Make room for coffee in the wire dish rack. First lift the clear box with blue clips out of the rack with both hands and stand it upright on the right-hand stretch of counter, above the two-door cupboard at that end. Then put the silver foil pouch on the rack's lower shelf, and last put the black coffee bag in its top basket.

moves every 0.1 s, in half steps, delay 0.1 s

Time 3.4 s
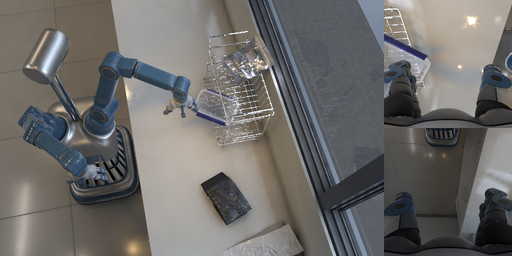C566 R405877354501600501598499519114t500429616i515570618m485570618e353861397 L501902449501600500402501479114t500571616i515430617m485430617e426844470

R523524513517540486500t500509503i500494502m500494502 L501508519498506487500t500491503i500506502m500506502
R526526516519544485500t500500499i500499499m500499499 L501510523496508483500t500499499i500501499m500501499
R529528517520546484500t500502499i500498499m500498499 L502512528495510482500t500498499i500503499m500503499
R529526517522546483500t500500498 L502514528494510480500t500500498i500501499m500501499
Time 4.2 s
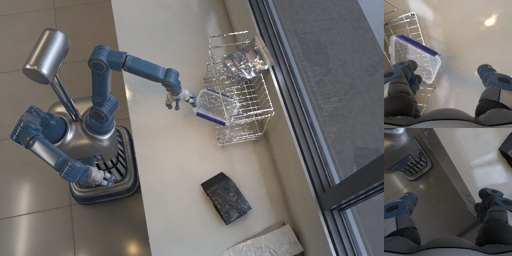C566 R416888361529594520587482455098t500439616i515559618m485559618e341857396 L501908459526596492404525491096t500560616i515441618m485441618e412843478

R527526515520546484500t500506500i500494500m500494500 L503514529494510480500t500502499i500499499m500499499
R530528516520546484500t500495499i500504499m500504499 L503514529495510479500
R530528516520546484500 L502514528495510479500
R530528518522546483500t500495499 L502516528495510479500
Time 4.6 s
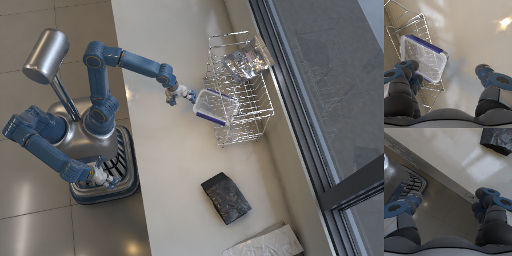C566 R423894364547586520563483424086t500445617i515554618m485554618e335853398 L502911466540591485408540497093t500559616i515443618m485443618e406844484

R531530520522546483500 L503516529496510481500
R532530522520546484500 L505516528495510482500
R533530523521546485500 L504518527494510480500
R535530527524546486500 L505518528495510479500
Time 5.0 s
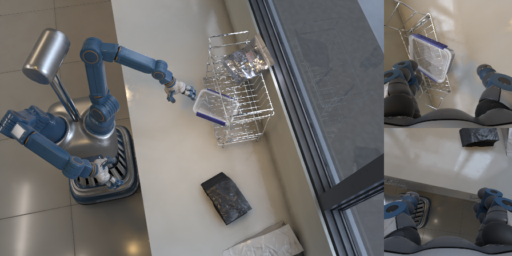C566 R430901368563576514530492405095t500440616i515558618m485558618e330850402 L503915472552583479415553503096t500560616i515441617m485441617e401847491

R538530530526544485500 L505518528495510479500
R541532535528542484500 L506520527495510479500
R542534539529542485500 L506520527495510479500
R545536544531540486500 L508520526495510479500
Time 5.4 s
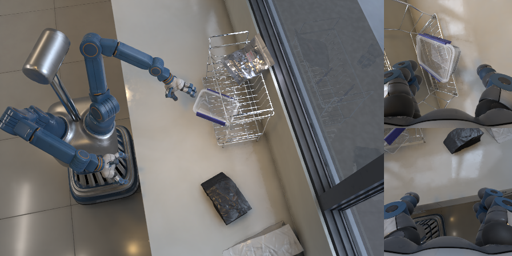C566 R438908375575566505497511401095t500440616i515558617m485558617e331849405 L504919478562573471425566506096t500560616i515441617m485441617e398853503

R549538551534538486500 L508522526495510482500
R555542559535534488500 L508524526495510482500
R559544569538528488500 L510524525495510479500
R561544575538520488500 L510526525495508479500
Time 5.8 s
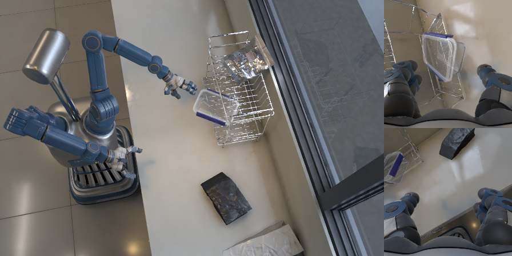C566 R449917386581558498471537412095t500440616i515558617m485558617e338851404 L506924484570561463437577509096t500560616i515441617m485441617e396865517

R561540575538512488500 L510526522495508479500
R559536579538504488500 L511528524495510479500
R558532581535500488500 L513528525496510481500
R558532581535496488500 L513530525495510482500
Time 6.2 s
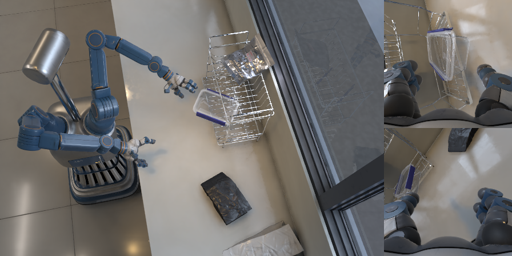C566 R462926403585552505466563430095t500440616i515558617m485558617e348863390 L508930489576548456451587510096t500560616i515441617m485441617e394883531

R558532581535494488500 L513530523494510480500
R560532580534494486500 L515532521495510479500
R559534583534494486500 L514532524496510481500e503604522
R557534580535494488500 L513532523495510482500e510562510
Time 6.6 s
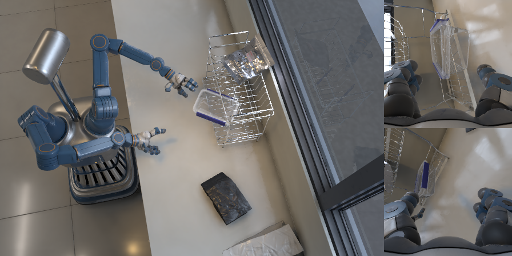C566 R475934422589541520474582449095t500440616i515558617m485558617e361887378 L511937494578534448466594510096t500560616i515441617m485441617e394907540

R556534578534494489500 L514530520495510482500e515524504
R557536580534494489500 L513528523496508481500e517514503
R558536584534494486500 L512526521496508481500e517514503
R554534579533496487500 L511522516497508485500e521510503
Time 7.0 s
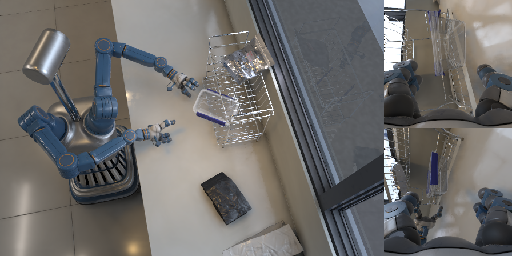C566 R488941439590527533482594472095t500440616i515558617m485558617e375914379 L514944499578521441480598508096t500560616i515441617m485441617e397916542

R549532571529496490500 L509516513497506488500e518508502
R536524553520496491500 L507510510498504489500e516510501
R520518532513498494500 L503510508500504493500e513510501
R509508516 L502504503501502497500e503504501
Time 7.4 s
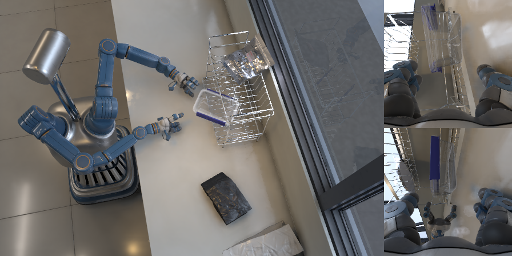C566 R498948454591513540489599493095t500440616i515558617m485558617e384939390 L516948502577511437491599507096t500560616i515441617m485441617e400918542

L501500502e500500500
hold
hold
R527498518 L515500483e517496500
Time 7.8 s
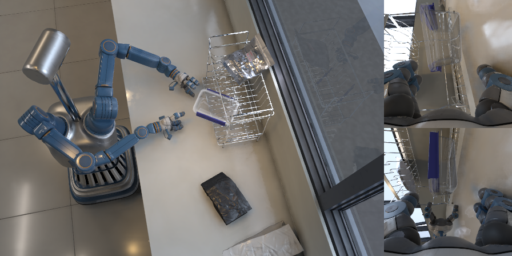C566 R499949456591511541490599495095t500440616i515558617m485558617e385942392 L516948503577511437492599507096t500560616i515441617m485441617e401919542

R555498535 L532498466e536492500
R567500541 L541500460e545492498
R566498537 L539498461e547494497
R559494533 L537496465e544496497
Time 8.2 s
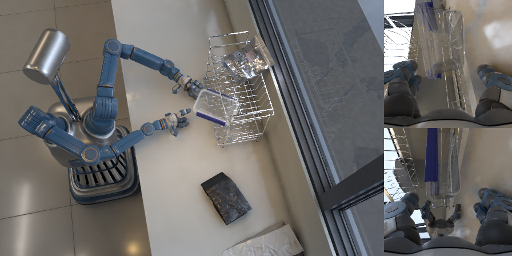C566 R511948463591511541490599495095t500440616i515558617m485558617e394938407 L523948496576511436492599507096t500560616i515441617m485441617e410917542

R554500529 L536500471e543496495
R550502524 L531500474e535498495
R544500521 L526498477e527504496
R525496512 L515498487e519500496
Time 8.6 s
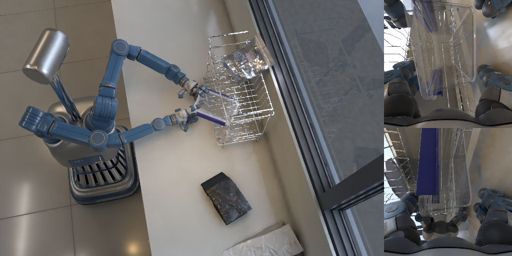C566 R521948468591511541490599495095t500440616i515558617m485558617e399934420 L530948490576511436492599507096t500560616i515441617m485441617e417917541

hold
R501498497502500499500
hold
R501500502
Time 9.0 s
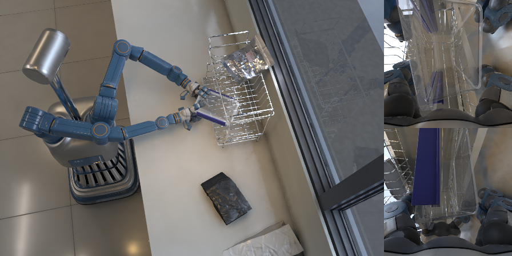C566 R524948469591510541491599496095t500440616i515558617m485558617e401933427 L532948488577511436492599507096t500560616i515441617m485441617e419917541

hold
hold
Rt500503500i500497500m500497500 Lt500497500i500504500m500504500
Rt500508500i500492500m500492500 Lt500491500i500509500m500509500
Ri500496500m500496500 Lt500495500i500501500m500501500
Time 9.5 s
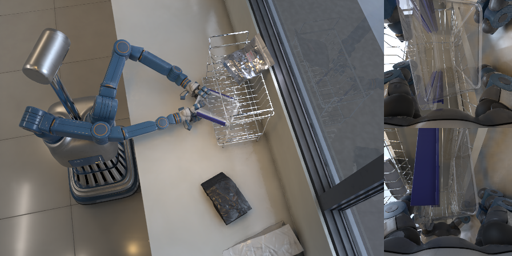C566 R525948470591510541491599496095t500440616i515558617m485558617e401933428 L532948488577511437492599507095t500560616i515442617m485442617e419917541

Rt500506501i500495501m500495501 Lt500493501i500505501m500505501
Rt500508500i500494500m500494500 Lt500488501i500509501m500509501
Rt500503500i500497500m500497500 Lt500479499i500517500m500517500
Rt500504500i500495500m500495500 Lt500479498i500517499m500517499
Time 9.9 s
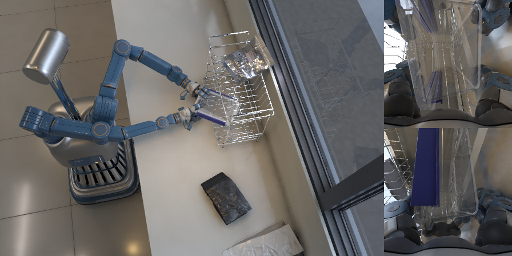C566 R525948470591510541491599496082t500448616i515553618m485552618e401933428 L532948488577511437492599507083t500553616i515448618m485447618e419917541

Rt500506500i500494500m500495500 Lt500476496i500518498m500519498
Rt500507500m500494500 Li500518498
Rt500508500i500493500m500494500
Rt500508500m500493500 Lt500478497m500518498
Rt500509500i500492500 Lt500479497m500517498
Rt500510500m500492500 Li500517498
Ri500491500 Lt500480497
Rt500511500m500491500 Li500516498m500516498
Ri500490500 Lm500516499
Rt500512500m500490500 Lt500481498i500515499m500515499
Rt500513499i500489500
Rt500514499m500489500 Lt500482498i500514499m500514499
Ri500488500
Rt500515498i500488499m500488499
Ri500487499m500487499
Rt500516498
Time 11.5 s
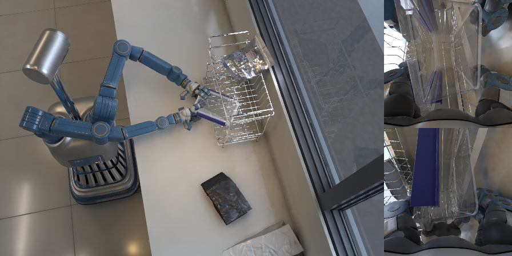C566 R525948470591510541491599496078t500449616i515550617m485550617e401933428 L532948488577510437492599507078t500552616i515450618m485450617e419917541

Rt500517498i500486499m500487499
Rt500518498m500486499
Ri500485499
hold
hold
Ri501486499
Rt500517498
hold
Rm501487499
hold
hold
Ri500487499
Rm500487499
Rt500516499
hold
hold
hold
Rt500517498
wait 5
Rt500516499
hold
hold
hold
Rt500517498
hold
hold
hold
R497496499t500517499i501487499 L497496499
R488480493 L488480493
R477462484500502500500m501487499 L477462484500502500500
R457460466500510500500 L463458464500510500500m500513499
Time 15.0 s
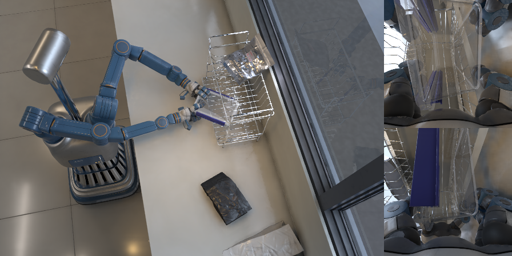C566 R524947469591510541491599496078t500449616i515551617m484550617e401932425 L531946488577511437492599507078t500552616i515450618m485450617e418916541

R442466450498518501500i501486499 L453464445500518500500t500482499i500513499
R430466437498522501500e455506395 L444466429500522500500
R424466431499524498500e453486404 L439466421499526498500
R426470424499524498500e454468415 L440470415499526498500
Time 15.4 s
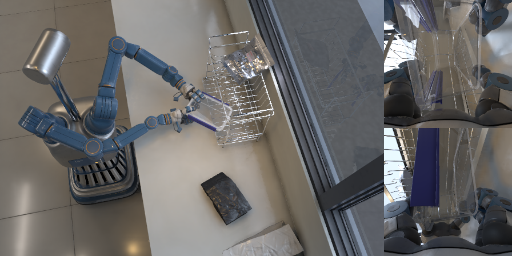C566 R512938459595511530489599497078t500449616i515551617m485550617e394933403 L521938477569511428492599508079t500552616i515450618m485450617e414908540

R431474421500524500500e450468423 L445474412500524500500i500514499
R440478415501522502500e449482433 L452478405501522502500
R449482409501520502500m500486499 L458482400501520502500
R460488403501516502500i500486499 L466486397503518501500
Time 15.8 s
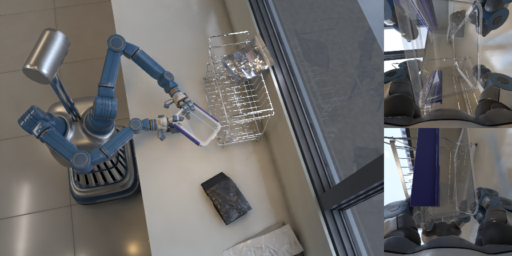C566 R496933441599511512489599499078t500449616i515551617m485550617e383928386 L509932457555511417494599509079t500552616i515450618m485450617e415903539

R468492401501514502500 L474490394503516501500
R474494399501512502500 L480494393501512502500
R480498397501510502500 L484498392501510502500
R485500396502508503500 L487500393503508501500
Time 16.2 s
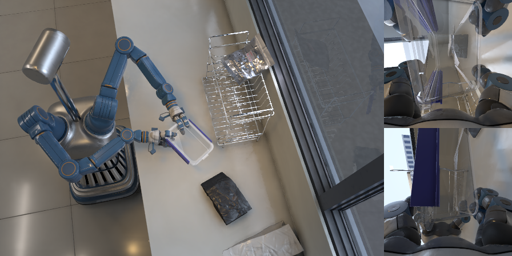C566 R489931419599512501488599502078t500449616i515551617m485550617e371926375 L503931433544513411494599511079t500552616i515450618m485450617e428906537

R488500394502508503500 L489500391504508502500
R488500394501508502500 L490500390502508503500e600548451
R486500395501508502500 L490500390501508502500i501514499e601554438
R486500395502508503500 L489500391503508501500e597548426
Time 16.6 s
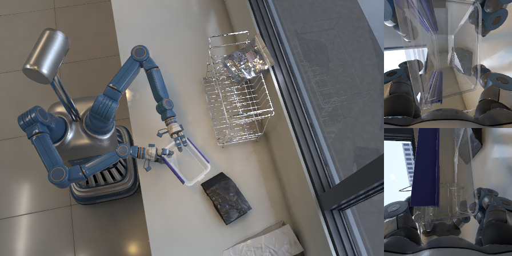C566 R486931396599514495487599505078t500449616i515551617m485550617e361924368 L501931409538516409493599514079t500552616i515450618m484450617e449916529

R486500395504508502500 L489500391504506502500
R488502394503508501500 L489502391502506503500
R488500394501508502500 L490502390501508502500e577504404
R486500395502508503500e488486493 L490500390503508501500m501514499e568494400
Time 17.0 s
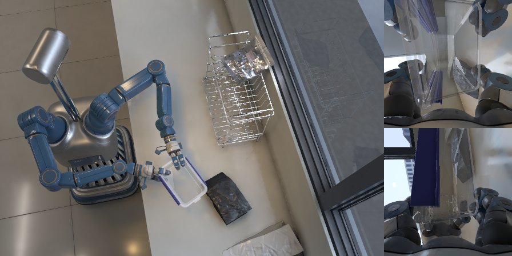C566 R483931373598515489485599508078t500449616i515551617m485550617e354921364 L499931385533518407492598517079t500552616i515450618m485450617e469924512

R488500397502508503500e489472498 L490500393504508502500e561500398
R488506397501508502500e496466501 L491508395502508503500e548508397
R489510403501506502500e499476503 L492512399501506502500
R490530422501506502500 L491530419503504501500e525512423
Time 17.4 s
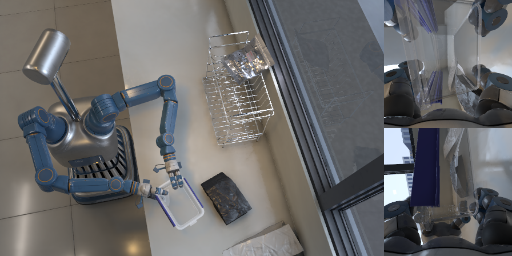C566 R480932349597517484484598511078t500450616i515551617m485550617e351915363 L497932361526521406491598519079t500552616i515450618m485450617e482924489

R492542445501504502500 L493542444e514514447
R496554469 L495554467500502500500e507524464
R498558482m501486499 L496560481e503528479
R497558488 L495558486e501528487
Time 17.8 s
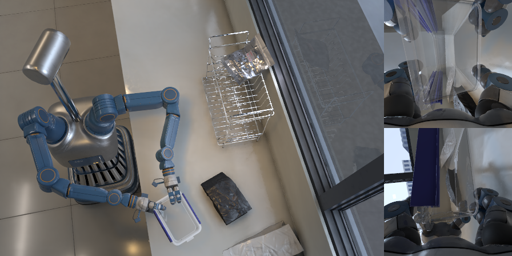C566 R479941336597519482483598513078t500450616i515551617m485550617e352919363 L495941347524522405491597520079t500552616i515450618m485450617e486928476

R496550491 L496550491e499528488
R498528497 L498530497
R500508500
Rm500486499
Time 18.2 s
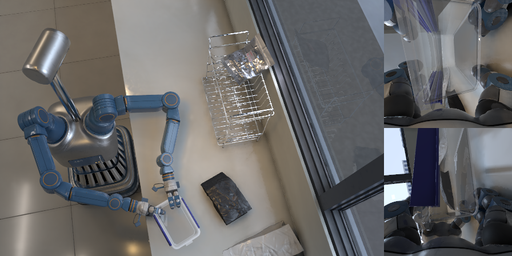C566 R478950334597519482483598513078t500449616i516550617m485550617e352928363 L494951344524522405491598520079t500551616i515450618m484450617e486933473

hold
hold
R503502501501500509500t500514499i500489500m500488500 L502500499508500502500t500485499i501512499m501512499
R503500501504500517500t500506500i500495500m500495500 L501498497518500505500t500494500i500505500m501505500
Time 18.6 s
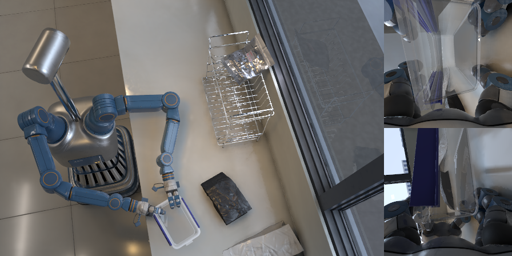C566 R478950334596519482483598512078t500449616i516550617m485550617e352927363 L494951345524521405491598520078t500551616i515450618m484450617e486933473

R501498502504500519500t500499500i501500500m500501500 L499496498522500504500t500501500i501500500m501500500
R499500503503500522500i501501500 L498498501525500505500i500499500m500499500
R499500503503500525500t500499501i500502500m501502500 L499500503525502505500t500502500i501499501m501499501
R497498502504500524500t500499501i500502500m500503500 L498498504525502505500t500501500i501499501m501499501
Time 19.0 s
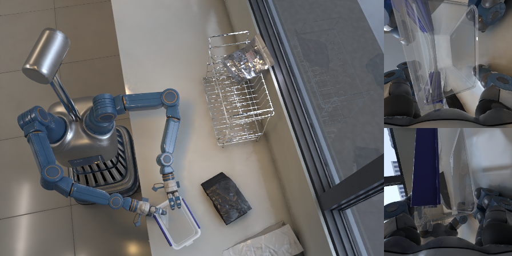C566 R478950334594531482472595515082t500446615i516551618m485551617e356913366 L495950344523534409488594532083t500554616i514447617m484448617e487917470

R494496502504500524500t500497501i500504500m500505500 L497496507523500506500t500503500i501497501m501497501
R491494501504500524500t500491500i500510500m500511500 L497496507523500506500t500509500i501491500m501491500
R488496501504502524500t500487499i500512499m500512499 L498498511522500504500t500512500i501487500m501488500
R488496501503502522500t500490499i500509499m500509499 L499498513522500504500t500513499i501491499m501490499
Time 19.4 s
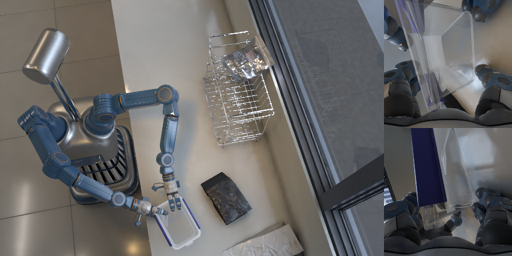C566 R477950334587546484456588517090t500442616i516555618m485556618e365897376 L494950346521549415484587547092t500558616i515443618m484444618e483897464

R485498503503500522500t500495500m500504500 L497502514522500504500t500507499i500496499m500495499
R481502504504500519500t500499500 L496504519521500505500t500505499m500499500
R472494505 L494496531t500504499
R461486507501500504500 L491486540
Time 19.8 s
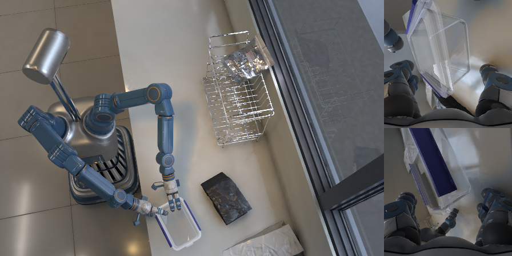C566 R474949334579560485443580520108t500433616i516564617m485565617e372890385 L493950348519563424482578560108t500566616i515435617m485435617e473877456

R461478510 L488478540t500499500m500501500
R470476509 L490476531
R482484502 L495486518
L499496506t500498500
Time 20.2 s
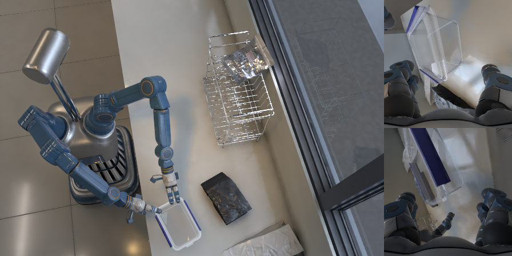C566 R466945336578561485442579520108t500434616i516564617m485565618e365882385 L492946356519564425481577561109t500568616i515435617m485435618e468869461

Lt500499500
hold
hold
hold
L501498502
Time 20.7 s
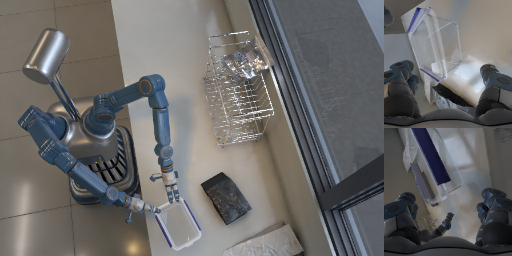C566 R465945336578561485442579520108t500434616i516564617m485565618e365881385 L491945357518564425481577561108t500566616i515435617m485436617e467868461

hold
L500498500
hold
hold
hold
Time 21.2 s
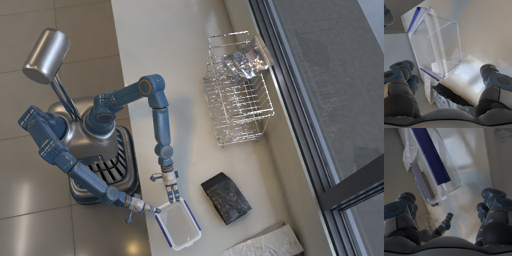C566 R465945336578561485442579520108t500434616i516564617m485565618e365881385 L492945357518564425481577561108t500566616i515435617m485436617e467868461

R498496501 L500494500e498496501
R498484501e500484500 L500484500e498486501
R500468500e501468502 L498468501e500470500
R501454502e501456502 L498454501e496454498
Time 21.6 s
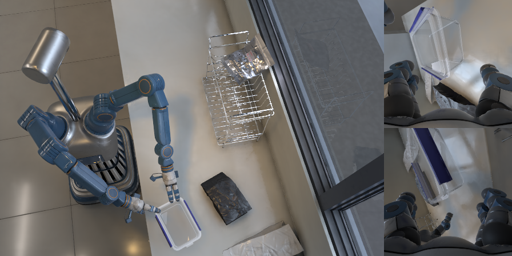C566 R465942336578561485442579520108t500434616i516564617m485565618e365880385 L492942357518564425481577561108t500566616i515435617m485436617e466867461

R501446502e499452503 L501446502e488442493
R500446500e499452503 L500448500e488444493
R497452499e499456503 L500454500e496452498
R498458501e500458500 L500458500e500460500
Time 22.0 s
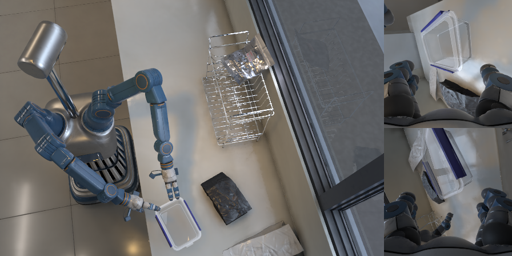C566 R465931336578561485442579520108t500434616i516564617m485565618e365869385 L491931357518564425481577561108t500566616i515435617m485436617e464855460

R501460502e500460500 L500460500e501460502
R500460500e500460500 L500460500e503462501
R500468500e499464496 L500468500e512472507
R500482500e498476494 L501482502e516488509
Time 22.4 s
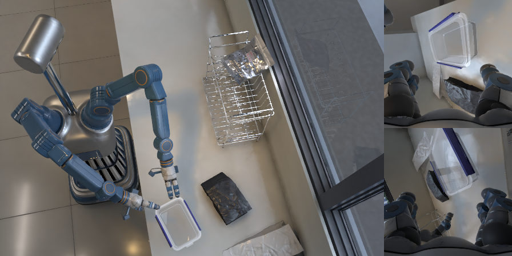C566 R465922336578561485442579520108t500434616i516564617m485565618e365860386 L492922357518564425481577561108t500566616i515435617m485436617e464846460

R500496500 Le509498506
hold
hold
hold
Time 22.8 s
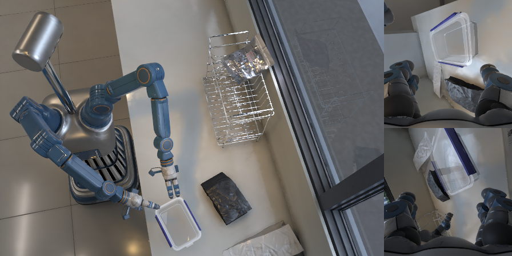C566 R465921336578561485442579520108t500434616i516564617m485565618e365857385 L492921357518564425481577561108t500566616i515435617m485436617e467845461

R499494503t500501500i499499501 L499496503500498500500
R492476513499496491500t500505500i499494501m500496500 L504488519495490503500t500505500i500494500m500494500
R484456526496492481500 L511478541490478507500
R477434537495488475500t500505500i500495500m500496500 L519464567485466510500
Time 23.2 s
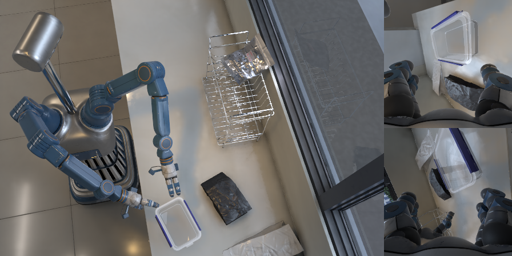C566 R464918338581557486445582519103t500436616i515562618m485563618e362856384 L492920360521562425476578558113t500568616i515432617m485433617e467845464

R476422546494486470500t500505500i500496500m500496500 L525452582480458514500t500503500m500498500e495528610
R474418547495484467500t500505500i500496500m500496500 L529446589477454513500e486532614
R474420544495484467500m500496500 L531446591477452513500e476530606
R479434534495488472500t500501500i500499500m500499500 L531446591477452513500e468528595
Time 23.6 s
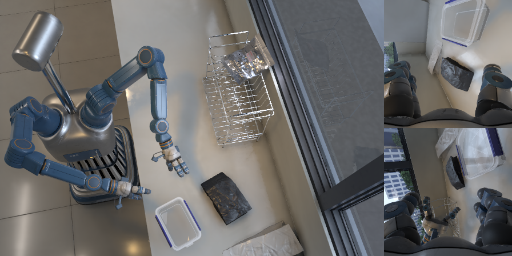C566 R459902347592538493463592510093t500442616i515557618m485558618e341855373 L498909378540554426454582535114t500572615i515429617m485429617e466851487

R487452523496490481500t500506501i500495501m500496501 L529446592477452513500e462524586
R493476512499494488500t500501500i501500500m499500500 L530448593477452516500e458520577
R499494506t500505500i500497500m500497500 L532450592477452516500e456516567
R500500500t500498499i500501499m500499499 L529450589477452513500e455512555
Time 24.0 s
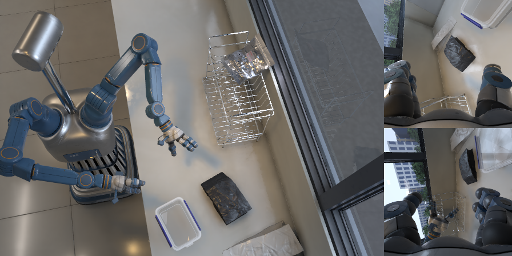C566 R456893352597526498474596506088t500445616i515554618m485556618e329862366 L504897399560548436438578500114t500572615i515429617m485429617e457856506

L529448589477452513500e455508548
L531448591477452516500e455506541
Rm500501500 L532448592477452516500e458504534
Rt500499500 L533452591479452515500e462500526
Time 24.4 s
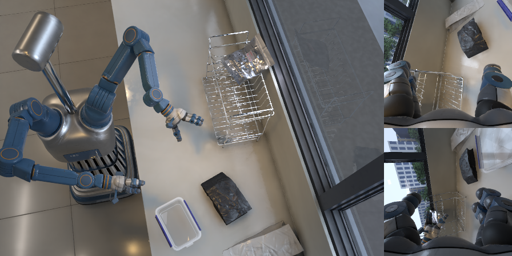C566 R456893352597525498475597506089t500443616i515555617m485555617e329863366 L511886418575545452437569464114t500572616i515429617m485429617e447858517

L538456590479452515500e469496519
L545460590477452516500e476494511
L551464591477452516500e482492505
L554472589479452515500e488492501
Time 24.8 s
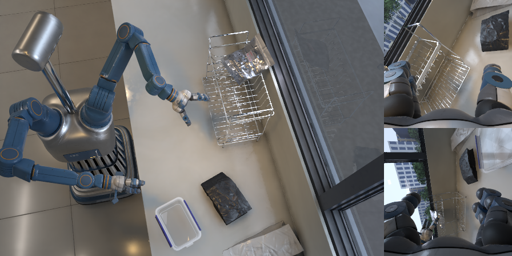C566 R456893352597525498475597506090t500443616i515555617m485556617e329863366 L519876439584548473448553432114t500572616i515429617m485429617e440857522

L558478589480454514500e495490493
L564484587482456512500e503488491
L568490585481458511500e513490487
L571496582481460511500e521492481
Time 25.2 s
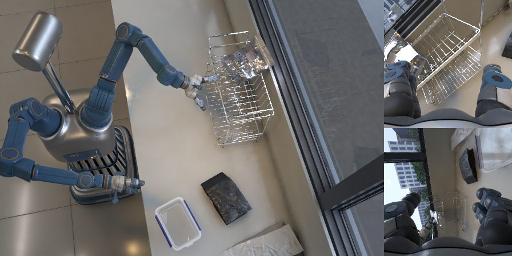C566 R456893352597525498475597506090t500443616i515555617m485556617e329863366 L533872458584554495471536411114t500572615i515429617m485429617e439856521

L573500578482460512500e529492475
L575502577484460511500e537494472
L574504576484462511500e542500469
L565514560488472508500
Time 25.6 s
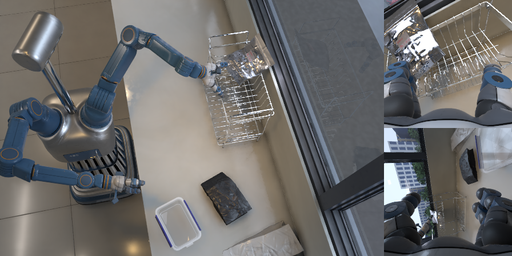C566 R456893352597525498475597506090t500443616i515555617m485556617e329863366 L549872476578562511497521402114t500572615i515429617m485429617e445854516

L554524540493482505500
L546532524496490501500
L538540513
L534540508
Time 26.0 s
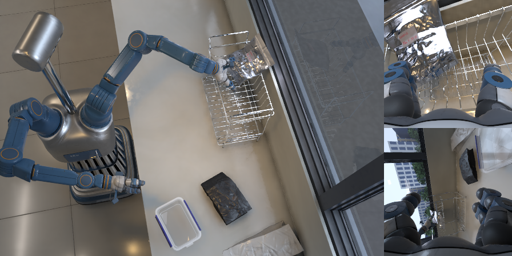C566 R456893352597525498475597506090t500443616i515555617m485556617e329863366 L561879485573566517509515402114t500572615i515429617m485429617e454858511

L531534506
L517522503
L504508499500500500500
L499500498
